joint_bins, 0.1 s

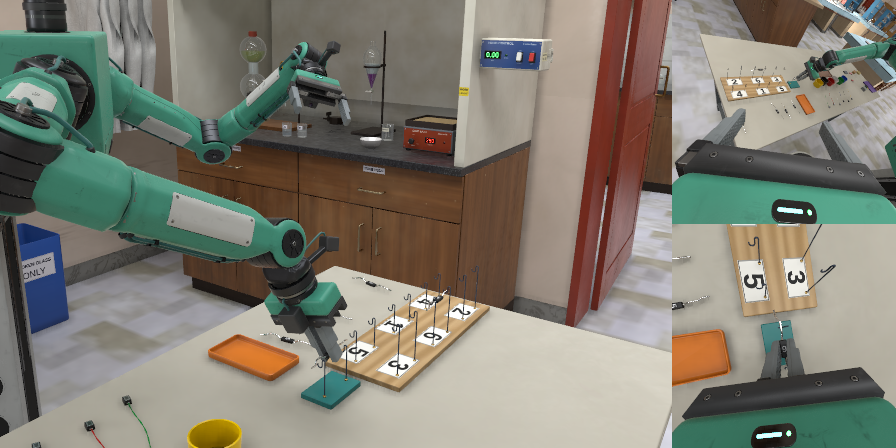R joints 67 90 -95 116 -116 42 -7, 481 -499 70, 42 5 -91, 64 -73 25, 9. L joints 55 27 -31 98 -81 83 -19, 600 53 361, -4 -87 -50, -96 -11 26, 110. Torso joints 671. Camera 253 -1374 560, 25 92 -30, 97 -25 1

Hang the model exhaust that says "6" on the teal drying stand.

127 127 127 127 127 127 129 15 128 128 128 128 128 128 128 255 128
